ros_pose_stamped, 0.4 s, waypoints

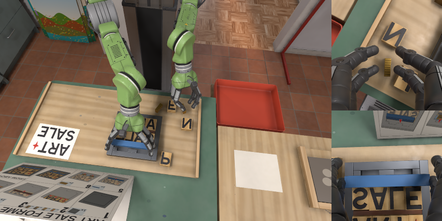R 639 46 77, 50 0 -86, 0 -100 0, 126, tips 18 -77 145, 18 78 145, -18 80 144, -18 -80 144. L 437 234 77, 43 21 -88, 45 -89 1, 25, tips 18 21 147, 18 -20 147, -18 -21 146, -18 20 147. Base. Camera 834 180 751, -47 -3 -88, -12 99 3
right_pose: {position: {x: 0.6393, y: 0.0464, z: 0.0773}, orientation: {x: 0.966, y: -0.002, z: 0.260, w: 0.002}}
right_gripper: {position: 0.1261}
right_thumb: {thumb_x: 0.0184, thumb_y: -0.0771, thumb_z: 0.1447}
right_index: {index_x: 0.0184, index_y: 0.0776, index_z: 0.1450}
right_middle: {middle_x: -0.0184, middle_y: 0.0802, middle_z: 0.1435}
right_ring: {ring_x: -0.0184, ring_y: -0.0800, ring_z: 0.1437}
left_pose: {position: {x: 0.4368, y: 0.2339, z: 0.0766}, orientation: {x: -0.942, y: -0.227, z: -0.242, w: 0.052}}
left_gripper: {position: 0.0250}
left_thumb: {thumb_x: 0.0184, thumb_y: 0.0206, thumb_z: 0.1467}
left_index: {index_x: 0.0184, index_y: -0.0204, index_z: 0.1470}
left_middle: {middle_x: -0.0184, middle_y: -0.0208, middle_z: 0.1464}
left_ring: {ring_x: -0.0184, ring_y: 0.0201, ring_z: 0.1465}
base: {forward: 0.0000, left: 0.0000, turn_left: 0.000}

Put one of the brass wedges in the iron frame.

right_pose: {position: {x: 0.6402, y: 0.0473, z: 0.0580}, orientation: {x: 0.966, y: 0.009, z: 0.258, w: 0.018}}
right_thumb: {thumb_x: 0.0184, thumb_y: -0.0772, thumb_z: 0.1446}
right_index: {index_x: 0.0184, index_y: 0.0771, index_z: 0.1449}
right_middle: {middle_x: -0.0184, middle_y: 0.0521, middle_z: 0.1515}
right_ring: {ring_x: -0.0184, ring_y: -0.0520, ring_z: 0.1516}
left_pose: {position: {x: 0.4412, y: 0.2330, z: 0.0493}, orientation: {x: -0.945, y: -0.217, z: -0.239, w: 0.056}}
left_gripper: {position: 0.0172}
left_thumb: {thumb_x: 0.0184, thumb_y: 0.0169, thumb_z: 0.1453}
left_index: {index_x: 0.0184, index_y: -0.0149, index_z: 0.1449}
left_middle: {middle_x: -0.0184, middle_y: -0.0162, middle_z: 0.1450}
left_ring: {ring_x: -0.0184, ring_y: 0.0154, ring_z: 0.1452}
base: {forward: 0.0000, left: 0.0001, turn_left: 0.000}
